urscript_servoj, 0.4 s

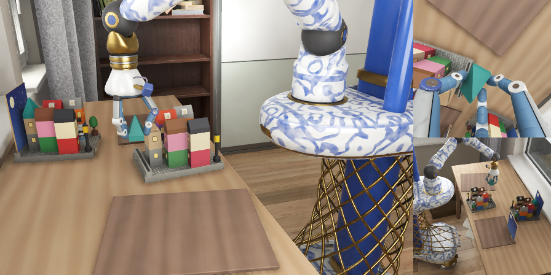R joints -39 55 -58 92 52 63 -29, 572 23 149, 1 1 -100, 100 -7 1, 31, tips 0 -37 147, 14 9 147, -14 8 147. Torso joints 531. Base. Camera 617 835 447, -26 -89 -37, -96 28 -1
servoj([-0.6824, 0.9621, -1.0079, 1.5994, 0.9059, 1.0966, -0.5005])
rq_move(199)
set_thumb([0.000, -0.037, 0.147])
set_index([0.014, 0.009, 0.147])
set_middle([-0.014, 0.008, 0.147])
set_torso([0.531])
set_base([0.000, 0.000, 0.0000])

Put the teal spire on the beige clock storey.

servoj([-0.5865, 0.8652, -1.0282, 1.7572, 0.8545, 1.0459, -0.8378])
rq_move(226)
set_thumb([0.000, -0.026, 0.144])
set_index([0.011, 0.002, 0.144])
set_middle([-0.012, 0.001, 0.144])
set_base([0.000, 0.000, 0.0002])
